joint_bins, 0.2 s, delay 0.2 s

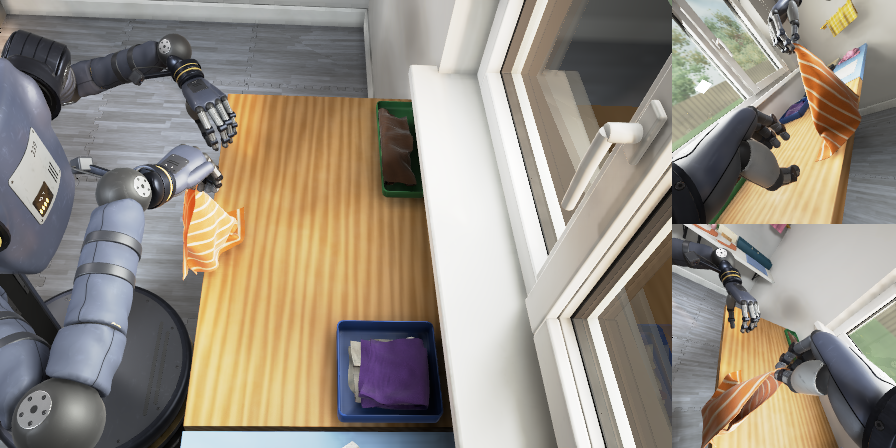R joints 105 45 -87 136 76 -46 40, 375 14 1020, 13 27 -96, 41 86 30, 0, tips 18 49 123, 21 61 125, 4 49 125, -12 52 120, -28 52 109. L joints -23 39 31 131 106 -66 -49, 367 247 884, 31 -50 -81, -44 68 -59, 38, tips 15 -20 124, 21 -74 125, -1 -73 127, -13 -74 122, -28 -76 109. Torso joints 591. Base. Camera 577 -668 1846, 4 59 -80, 100 0 5

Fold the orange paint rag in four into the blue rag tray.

123 137 125 128 137 132 108 0 128 128 128 128 128 128 128 128 128 128 128 128 128 128 128 128 128 128 128 128 128 128 103 128 128 128 128 128 128 128 128 128 128 128 128 128 128 128 128 128 128 128
